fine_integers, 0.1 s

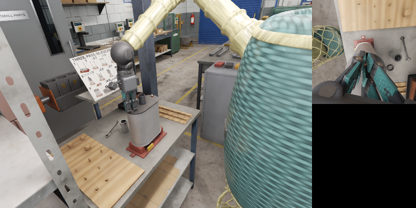R 581 -138 264, 0 0 -100, 78 -62 0, 5. Base. Camera 240 414 627, 33 -81 -49, -94 -33 -7
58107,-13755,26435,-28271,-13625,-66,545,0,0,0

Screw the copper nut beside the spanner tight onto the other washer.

58093,-13674,26333,-30588,-6910,111,7,5,6,4
